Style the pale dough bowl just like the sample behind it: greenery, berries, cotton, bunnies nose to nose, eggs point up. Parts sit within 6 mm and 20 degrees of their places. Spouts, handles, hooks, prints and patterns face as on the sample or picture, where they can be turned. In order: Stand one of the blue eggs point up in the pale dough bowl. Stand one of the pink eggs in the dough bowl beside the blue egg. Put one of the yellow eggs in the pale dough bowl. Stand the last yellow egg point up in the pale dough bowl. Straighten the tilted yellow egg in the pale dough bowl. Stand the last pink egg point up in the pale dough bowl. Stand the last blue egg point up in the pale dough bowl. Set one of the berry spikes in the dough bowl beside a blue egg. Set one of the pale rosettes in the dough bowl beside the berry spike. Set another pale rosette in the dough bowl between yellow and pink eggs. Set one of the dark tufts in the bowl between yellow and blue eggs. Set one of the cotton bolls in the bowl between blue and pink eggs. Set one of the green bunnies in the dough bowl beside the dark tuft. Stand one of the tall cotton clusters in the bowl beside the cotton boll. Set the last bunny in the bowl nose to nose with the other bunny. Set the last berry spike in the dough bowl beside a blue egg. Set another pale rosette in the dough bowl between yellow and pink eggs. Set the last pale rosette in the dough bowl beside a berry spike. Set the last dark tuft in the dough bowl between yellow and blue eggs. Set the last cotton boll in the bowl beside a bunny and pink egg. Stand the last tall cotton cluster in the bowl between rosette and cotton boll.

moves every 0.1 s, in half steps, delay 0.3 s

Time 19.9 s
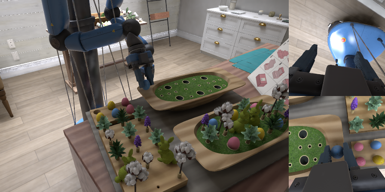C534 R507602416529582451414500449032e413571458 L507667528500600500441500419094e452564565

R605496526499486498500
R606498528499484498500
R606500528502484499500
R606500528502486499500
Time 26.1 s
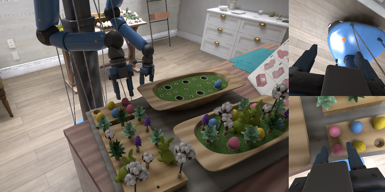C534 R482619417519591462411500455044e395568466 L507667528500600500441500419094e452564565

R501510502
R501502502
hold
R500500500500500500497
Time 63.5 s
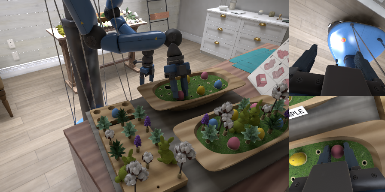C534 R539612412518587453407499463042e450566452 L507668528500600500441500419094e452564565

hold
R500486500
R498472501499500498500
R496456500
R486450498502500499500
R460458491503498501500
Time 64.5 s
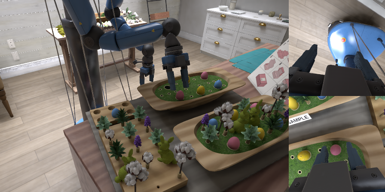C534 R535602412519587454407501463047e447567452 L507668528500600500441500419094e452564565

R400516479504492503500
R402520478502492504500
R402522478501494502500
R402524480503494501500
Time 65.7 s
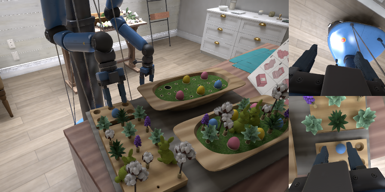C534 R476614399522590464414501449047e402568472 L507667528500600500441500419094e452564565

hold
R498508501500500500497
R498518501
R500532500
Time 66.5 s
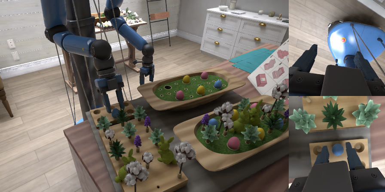C534 R474621399522591464415500448042e402568473 L507667528500600500441500419094e452564565

hold
R500500500
R500500500500500500497
hold
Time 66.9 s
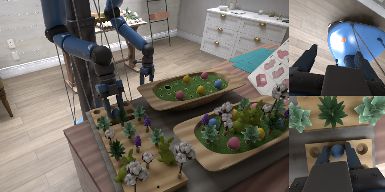C534 R474626399522591464415500448042e402568473 L507667528500600500441500419094e452564565

hold
R500500500500500500497
hold
R500498500500500500497
hold
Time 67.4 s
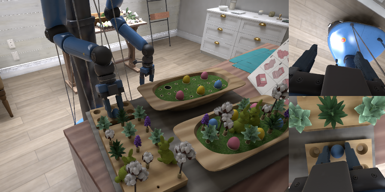C534 R474626399522591464415500448039e402568473 L507668528500600500441500419094e452564565

R500500500500500500497
hold
hold
hold
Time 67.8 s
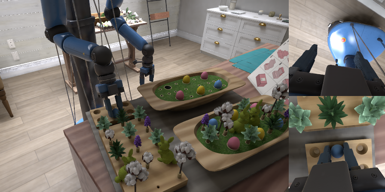C534 R474626399522591464415500448034e402568473 L507667528500600500441500419094e452564565

hold
R500488500
R501474502
R506450504
R516432510
R535428521500498500500
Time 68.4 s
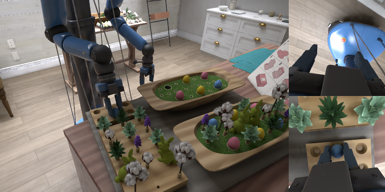C534 R474624399522591464415500448032e402568473 L507668528500600500441500419094e452564565

R555436533500496500500
R569452544
R578466548500496500500
R581480551
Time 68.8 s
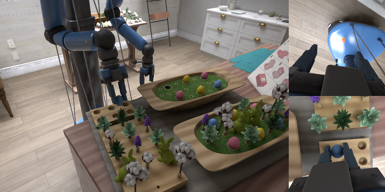C534 R480610402522591464415500447032e402569470 L507667528500600500441500419094e452564565

R584488552500496500500
R584494552500496500500
R584498552502496499500
R585502554502496499500
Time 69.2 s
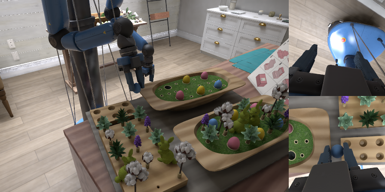C534 R497603413523590464416500445032e410571461 L507667528500600500441500419094e452564565

R582504553502496499500
R576506549502496499500
R566510543500496500500
R547512530500496500500
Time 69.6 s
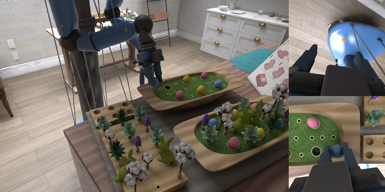C534 R516603425524591465418500443032e424571457 L507667528500600500441500419094e452564565

R526512516
R510508506
hold
hold
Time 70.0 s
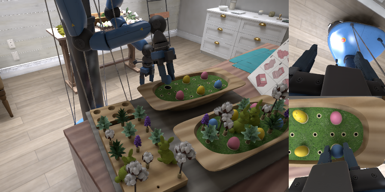C534 R529606433524591466419499441032e436570457 L507668528500600500441500419094e452564565

R498508501
R496516502502500499500
R498520501
R500522500
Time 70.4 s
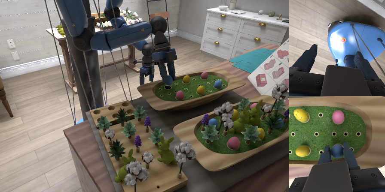C534 R529607433525591466419500441032e437570457 L507667528500600500441500419094e452564565

R500518500
R497512499500500500515
R500506500
hold
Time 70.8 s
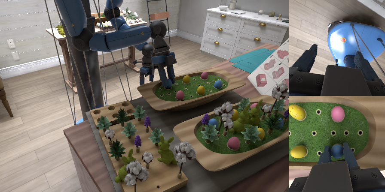C534 R529611433525591467419500441032e435570457 L507667528500600500441500419094e452564565

hold
hold
hold
hold
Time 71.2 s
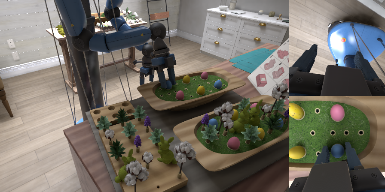C534 R529613433525591467419500441047e435570457 L507668528500600500441500419094e452564565

hold
R500488500
R499474498498500501500
R498458496
R496448491
R487450469499498498500
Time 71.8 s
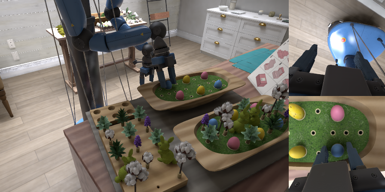C534 R529611433525591466419500441047e435570457 L507667528500600500441500419094e452564565

R478462442497494499497
R469478424497492499500
R465488412496492497500
R463494409496494497497
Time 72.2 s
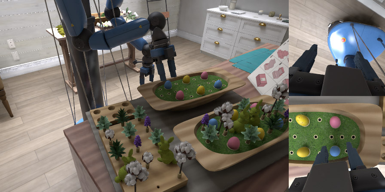C534 R527601429526590466420500440047e436570456 L507668528500600500441500419094e452564565

R463498409496494497500
R463502409496492497500
R464504411496492497500
R464506411495492498500
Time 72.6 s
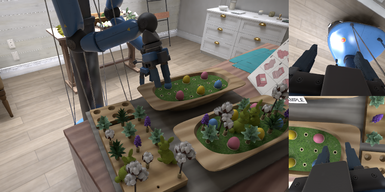C534 R519598409529589466424500435041e431571454 L507667528500600500441500419094e452564565

R464508411495494498500
R467512416496494497497
R470514428496494497500
R479516450496496497500
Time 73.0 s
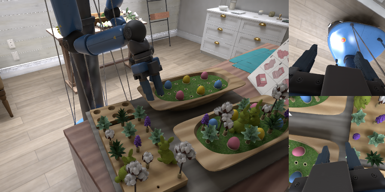C534 R511599389533588466428500430041e428571452 L507667528500600500441500419094e452564565

R489516474
R496508491
R499502498500500500500
hold
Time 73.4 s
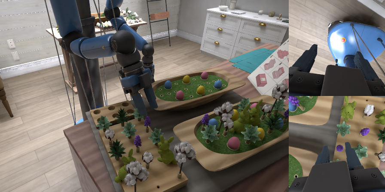C534 R506603375536586465431500428041e428571449 L507667528500600500441500419094e452564565

hold
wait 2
R501510502500500500497
R501524502
R500544500500500500497
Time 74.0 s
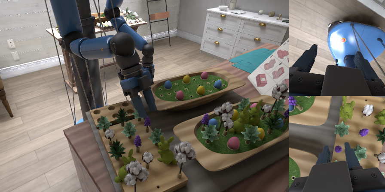C534 R505604375536586465431500428038e428571449 L507667528500600500441500419094e452564565

R502556499
R502548499
R500532500
R499514503
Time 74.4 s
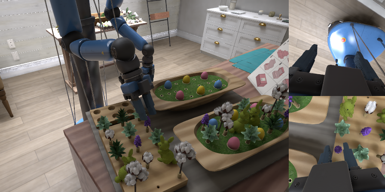C534 R505609375536586465431500428032e427571450 L507667528500600500441500419094e452564565

R499504503
hold
R500500500501500502497
hold
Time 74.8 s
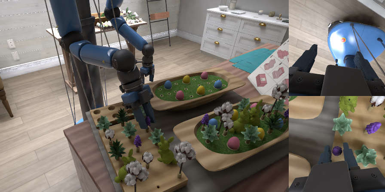C534 R506617375536586465431500428032e427571450 L507667528500600500441500419094e452564565

hold
R500498500500500500497
R500498500
R500498500500500500497
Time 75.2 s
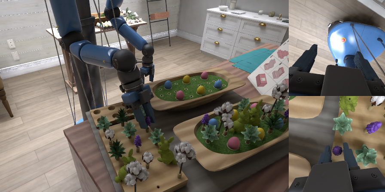C534 R506617375536587466431500428029e427571450 L507667528500600500441500419094e452564565

hold
R500500500500500500497
hold
hold
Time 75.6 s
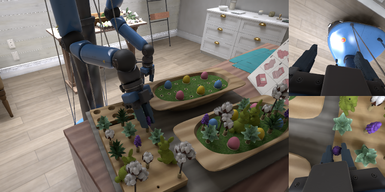C534 R506617375536587466431500428023e427571450 L507667528500600500441500419094e452564565

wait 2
R500486500499500498500
R500470500
R503450501
R510434506500498500500
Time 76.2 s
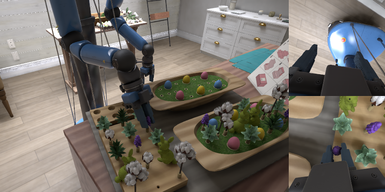C534 R506617375536587466431500428023e427571450 L507667528500600500441500419094e452564565

R528424520500492500500
R547424535500488500500
R564436548500484500500
R578452557500480500500
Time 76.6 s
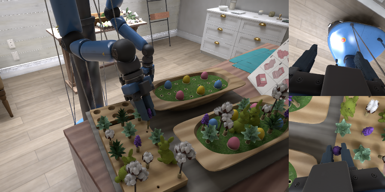C534 R507607376537586465431500427023e428571450 L507667528500600500441500419094e452564565

R584466561502478499500
R585476563503478501500
R586484564500478500500
R589490565500478500500
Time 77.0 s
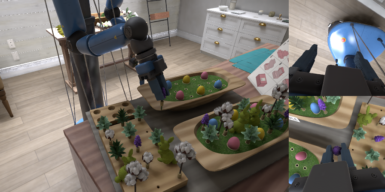C534 R520592386541586470441500420023e435569446 L507667528500600500441500419094e452564565

R589494565500478500500
R587496566502478499500
R587498566502478499500
R587498566499476498500
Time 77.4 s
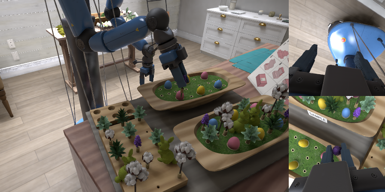C534 R539589400544587477455500411023e446567445 L507667528500600500441500419094e452564565

R587498566499476498500
R587498566502478499500
R587500566502478499500
R586500564500476500500
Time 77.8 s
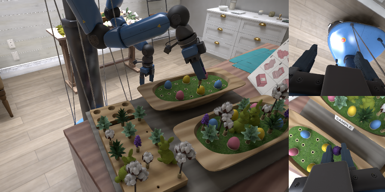C534 R559588414548587485471500404023e458562445 L507667528500600500441500419094e452564565

R584500565500478500500
R582504562500478500500
R568520551499482498500
R548534538501488497500
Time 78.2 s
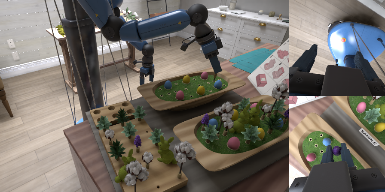C534 R578589429549587494488500401023e472554447 L507668528500600500441500419094e452564565

R526538521502492499500
R509530504
R501518497
hold
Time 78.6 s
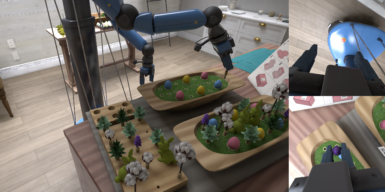C534 R593593441550587500501500400023e484544450 L507668528500600500441500419094e452564565

hold
hold
R500508500
R500516500
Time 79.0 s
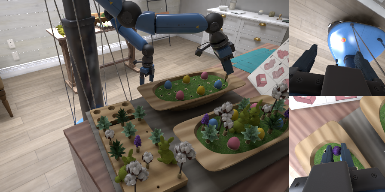C534 R594597441550587502503500400023e486542450 L507667528500600500441500419094e452564565

R500520500
R500524500
R500526500
R500526500
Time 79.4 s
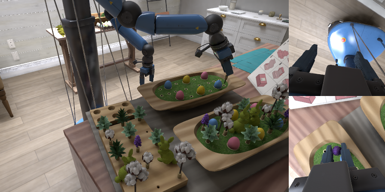C534 R594599441550587502502500400023e486542450 L507668528500600500441500419094e452564565

R500518500
R500512500500500500516
hold
R500502500
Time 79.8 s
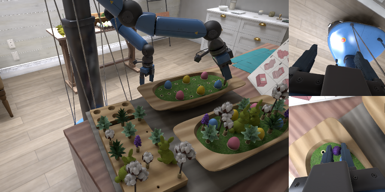C534 R595605441550587502502500400023e487541450 L507668528500600500441500419094e452564565

hold
hold
hold
hold
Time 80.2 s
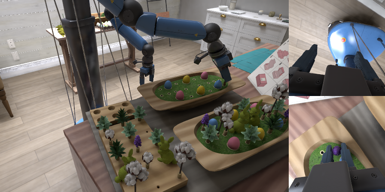C534 R595606441550587502503500400023e487541449 L507667528500600500441500419094e452564565

hold
hold
hold
hold
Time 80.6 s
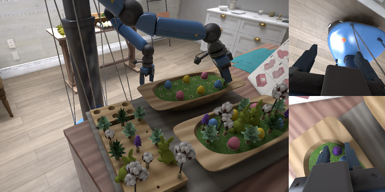C534 R595606441550587502503500400039e487541449 L507668528500600500441500419094e452564565

hold
hold
hold
hold
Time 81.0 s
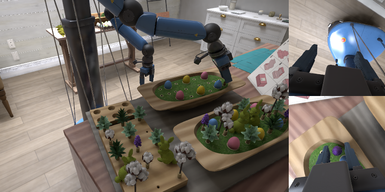C534 R595606441550587502502500400039e487541449 L507668528500600500441500419094e452564565

hold
R500486500497500499500
R499470498
R497454499
R495442498
R479448490501502502500
R460464478501504502503
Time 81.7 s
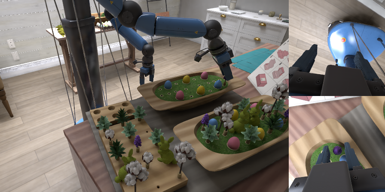C534 R595602441550586501502499400039e486542450 L507668528500600500441500419094e452564565

R436480465501506502500
R418490456501508502500
R408498450499510503500
R408504450499510503500
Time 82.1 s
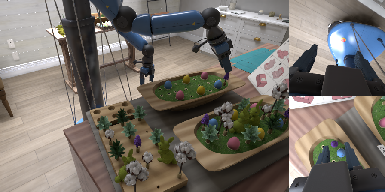C534 R588592438550587500500500400039e481546449 L507668528500600500441500419094e452564565

R409508452499510503500
R409510452500510504500
R409512452500510504500
R408514450501510502500
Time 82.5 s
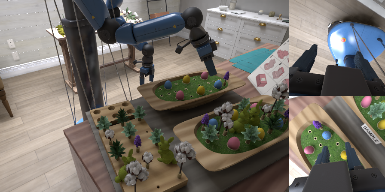C534 R568592427548587496493499400042e466558447 L507667528500600500441500419094e452564565

R408514450501510502500
R409514452500510504500
R411514451500510504500
R411516451499510503500
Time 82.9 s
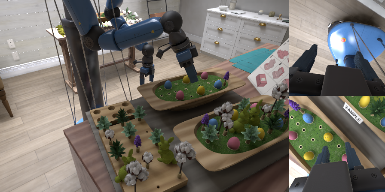C534 R548594417546588493486500401042e451565447 L507668528500600500441500419094e452564565

R411516451501510502500
R409516452502508504500
R410518454500508504500
R411520453499510503500
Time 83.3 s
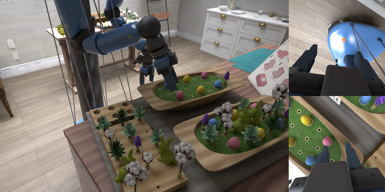C534 R528597406544589490478499402042e437569448 L507668528500600500441500419094e452564565

R418522456499510503500
R427522461499508503500
R448520472501506502500
R472516485501504502500
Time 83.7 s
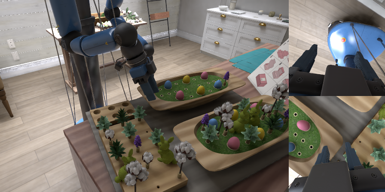C534 R508601395542590487472500404042e426571452 L507667528500600500441500419094e452564565

R489510492
hold
hold
hold
